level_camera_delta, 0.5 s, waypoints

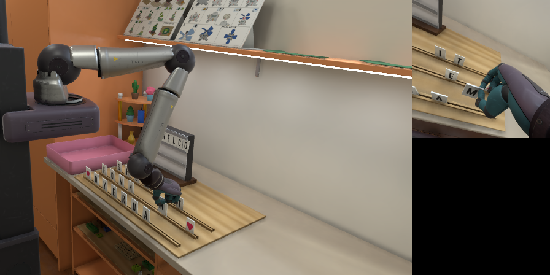R -95 580 1117, -6 97 24, 81 -9 58, 0, tips 17 38 106, 19 52 108, 7 44 67, -10 40 59, -21 39 54. Base. Camera 696, 2 28 96, 100 -8 0

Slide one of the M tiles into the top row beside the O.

R532458621500500500500t502515490i503486490m500501496r499502497l500501498 B500500500
